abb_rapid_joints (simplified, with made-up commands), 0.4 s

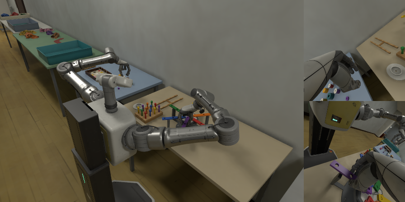R joints 89 72 -73 119 136 -67 -59, 487 -156 127, 0 0 -100, -47 88 0, 17, tips 16 34 134, 26 67 135, 7 67 135, -11 46 60. L joints 101 121 -84 125 98 -64 26, 473 520 247, 0 0 -100, -100 4 0, 28, tips 15 -28 134, 26 -73 136, 7 -73 135, -11 -43 71. Torso joints 563. Base. Camera -362 -841 952, 54 66 -52, 77 -64 -1
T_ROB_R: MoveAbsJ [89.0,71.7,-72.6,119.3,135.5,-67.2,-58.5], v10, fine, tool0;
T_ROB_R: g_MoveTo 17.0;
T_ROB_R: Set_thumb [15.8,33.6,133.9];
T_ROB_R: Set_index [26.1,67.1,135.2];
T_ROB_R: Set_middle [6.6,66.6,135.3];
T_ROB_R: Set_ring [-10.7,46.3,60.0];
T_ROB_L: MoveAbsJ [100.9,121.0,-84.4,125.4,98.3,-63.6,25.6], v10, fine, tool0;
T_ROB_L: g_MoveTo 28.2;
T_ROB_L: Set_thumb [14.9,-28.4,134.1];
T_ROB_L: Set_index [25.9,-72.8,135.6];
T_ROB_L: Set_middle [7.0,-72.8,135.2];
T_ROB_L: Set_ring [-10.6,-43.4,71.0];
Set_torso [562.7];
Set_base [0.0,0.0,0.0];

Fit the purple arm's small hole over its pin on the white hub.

T_ROB_R: MoveAbsJ [89.0,71.5,-72.6,119.1,135.4,-67.1,-58.5], v10, fine, tool0;
T_ROB_R: g_MoveTo 2.2;
T_ROB_R: Set_thumb [13.8,44.5,131.0];
T_ROB_R: Set_index [25.2,62.1,133.2];
T_ROB_R: Set_middle [6.8,60.6,132.4];
T_ROB_R: Set_ring [-10.7,45.4,60.6];
T_ROB_L: g_MoveTo 28.6;
T_ROB_L: Set_thumb [15.1,-28.7,134.1];
T_ROB_L: Set_index [25.9,-72.9,135.6];
T_ROB_L: Set_middle [6.9,-72.0,135.1];
T_ROB_L: Set_ring [-10.6,-43.2,71.1];
